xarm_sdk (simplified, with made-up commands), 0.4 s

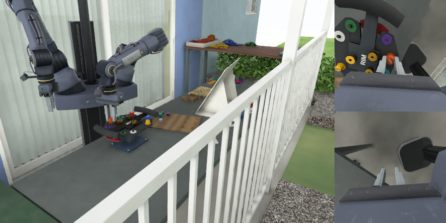R 322 -262 157, 0 0 -100, -96 28 0, 27. L 476 -33 120, 0 0 -100, -76 -66 0, 21. Base. Camera 1524 -305 597, -81 43 -39, 47 88 0
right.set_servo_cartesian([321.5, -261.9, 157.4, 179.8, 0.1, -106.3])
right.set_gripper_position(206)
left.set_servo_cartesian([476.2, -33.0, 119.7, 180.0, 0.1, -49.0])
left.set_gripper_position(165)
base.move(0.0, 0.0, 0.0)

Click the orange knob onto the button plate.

right.set_servo_cartesian([321.5, -261.7, 158.2, 179.9, 0.0, -106.3])
left.set_servo_cartesian([476.4, -32.9, 118.2, 179.9, 0.1, -49.5])
left.set_gripper_position(281)
